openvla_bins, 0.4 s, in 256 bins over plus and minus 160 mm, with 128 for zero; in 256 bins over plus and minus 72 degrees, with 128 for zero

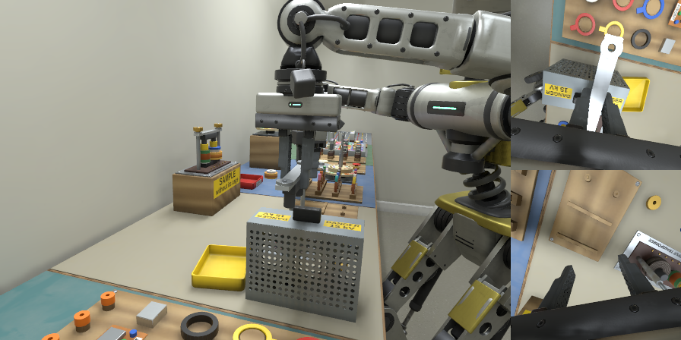R 143 2 942, -2 97 23, 35 22 -91, 64. L 57 13 487, -2 97 22, -95 -9 30, 17. Base. Camera 335, 2 -98 -22

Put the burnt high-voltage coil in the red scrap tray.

108 151 47 129 83 118 148 128 128 128 128 128 128 0 128 128 128
